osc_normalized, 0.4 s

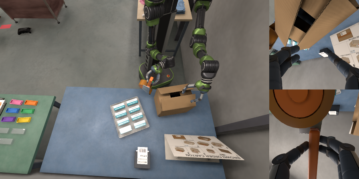R 511 -433 1082, 62 -75 -23, 71 66 -24, 16, tips 0 -17 145, 12 18 147, -12 15 145. L 728 -248 1109, 3 -58 -81, 96 24 -14, 65, tips 0 41 146, 12 -41 147, -12 -40 147. Base. Camera 882 -696 1910, -40 14 -91, 39 92 -3

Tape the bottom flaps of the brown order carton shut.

[0.132, -0.542, -0.178, 0.498, -0.461, 0.212, 0.97, 0.000, 0.000, 0.000, 0.000, 0.000, 0.000, 0.000, 0.000, 0.000, -0.076, 0.103, -0.036, -0.077, -0.013, -0.109, -0.03, 0.000, 0.000, 0.000, 0.000, 0.000, 0.000, 0.000, 0.000, 0.000, 0.000, 0.000, 0.000]
